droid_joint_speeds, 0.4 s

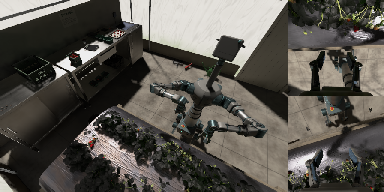R joints 112 42 -80 121 -65 96 -85, 373 -115 278, -8 9 -99, 21 98 7, 76. L joints 122 40 -100 110 101 -87 65, 488 150 248, 14 1 -99, -6 -100 -2, 63. Torso joints 246. Base. Camera 1135 -26 1360, -54 -36 -76, -55 84 -1

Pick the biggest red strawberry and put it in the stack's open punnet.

[-0.01, 0.22, 0.07, -0.10, 0.21, -0.06, 0.27, 0.21, -0.21, -0.40, -0.21, 0.01, -0.62, 0.38, 0.33, 0.34, 0.000, 0.000, 0.000, 0.000]
